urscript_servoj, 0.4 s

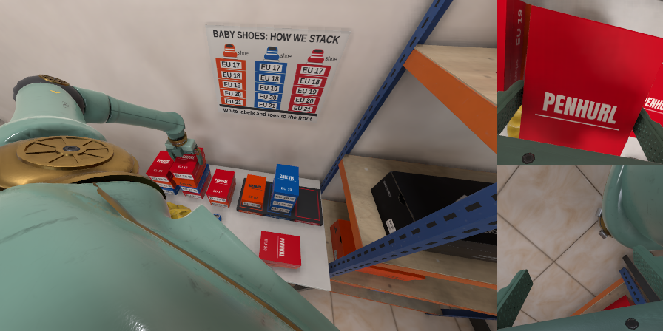R joints -11 19 -45 35 22 -15 35, 26 -310 561, 0 0 -100, 1 100 1, 110. L joints 61 89 -99 88 106 -57 -133, 283 586 935, 0 0 -100, 55 -84 0, 110. Torso joints 473. Base. Head 41 50. Camera 87 51 1506, 48 42 -77, 65 -76 0
servoj([-0.1839, 0.3353, -0.7916, 0.6196, 0.3809, -0.2666, 0.6170]) # right
rq_move(0) # right
servoj([1.0592, 1.5448, -1.7303, 1.5332, 1.8527, -0.9996, -2.3131]) # left
rq_move(1) # left
set_torso([0.473])
set_base([0.000, 0.000, 0.0000])
set_head([0.7140, 0.8797])

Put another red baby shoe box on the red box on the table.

servoj([-0.1838, 0.3351, -0.7917, 0.6184, 0.3807, -0.2656, 0.6167]) # right
servoj([1.0287, 1.5102, -1.7464, 1.4943, 1.8448, -0.9412, -2.3371]) # left
set_base([0.000, 0.000, -0.0001])
